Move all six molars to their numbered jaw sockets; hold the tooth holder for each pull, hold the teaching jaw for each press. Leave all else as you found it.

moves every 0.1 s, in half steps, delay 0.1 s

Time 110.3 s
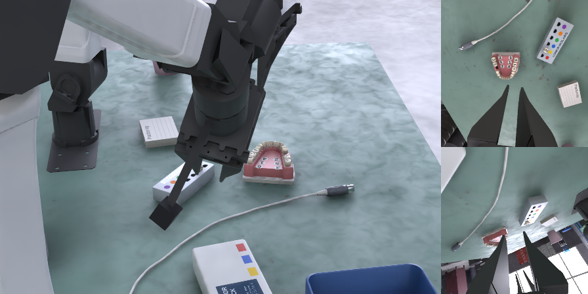C529 R489612430501573568406477526027 L505599461498600496405499533018

R447502476487508449500 L502502496
R452504483490508450500 L502506496
R456508494494508452500 L500516496
R460512508493506455500 L491526494500502500500
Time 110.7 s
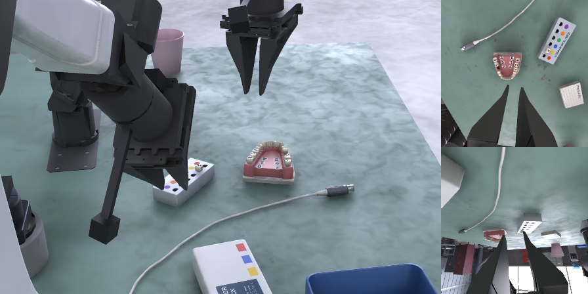C529 R479613427530574560406512532027 L506600460499600496405500533018

R468508532498506459500 L461542482503510501500
R476508560499506465500 L427554470506518501500
R487506600502504470500 L406570463507524503500
R496504621503502479500 L410578467507522503500
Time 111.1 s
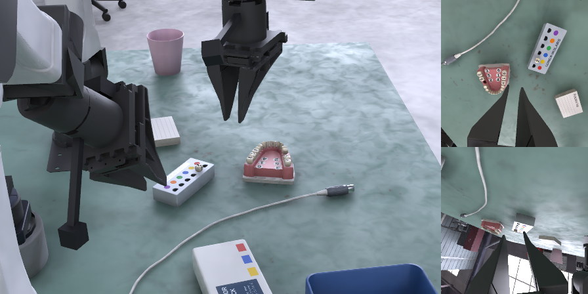C529 R473615433551565557414537534027 L496609456497600498409498541018

R496504592504502488500 L438570480507514503500
R497502540 L472546494
L493524500
L497514502501500502500
